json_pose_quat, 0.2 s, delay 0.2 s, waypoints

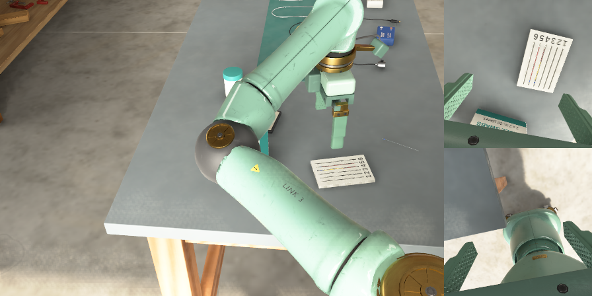R 411 32 152, 0 0 -100, 0 -100 0, 110. L 570 330 93, 0 0 -100, -97 -23 0, 110. Camera -182 370 657, 75 16 -64, 15 -99 -7
{"right": {"position": [0.411, 0.032, 0.152], "rotation": [0.002, 1.000, 0.001, -0.001], "gripper": 0.110}, "left": {"position": [0.570, 0.330, 0.093], "rotation": [0.000, -0.784, 0.621, 0.003], "gripper": 0.110}}

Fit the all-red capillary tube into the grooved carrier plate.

{"done": true}
